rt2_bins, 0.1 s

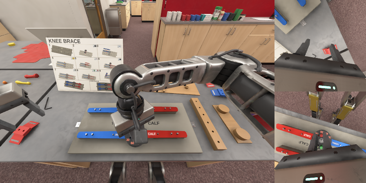R 220 -2 99, -24 -14 -96, -49 87 0, 19. L 260 372 139, 0 0 -100, -68 74 0, 68. Base. Head 0 47. Camera 120 0 428, 68 0 -73, 0 -100 0

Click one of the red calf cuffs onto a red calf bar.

0 130 108 131 127 127 123 212 129 137 123 128 128 168 98 128 128 128 128 128
